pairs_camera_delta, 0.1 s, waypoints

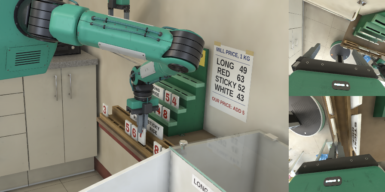R -8 124 1511, -2 95 31, 88 -13 46, 7. L -120 -332 1874, -3 95 31, 62 26 -74, 110. Base. Camera 675, 2 -95 -31

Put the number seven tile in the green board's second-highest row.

R: position x=+9 y=-57 z=-10 rotation rx=-0.2 ry=+0.4 rz=+0.0 grip=-1 | L: position x=-1 y=+0 z=+0 rotation rx=+0.0 ry=+0.0 rz=-0.1 | base forward=+0 left=+0 turn_left=+0.0
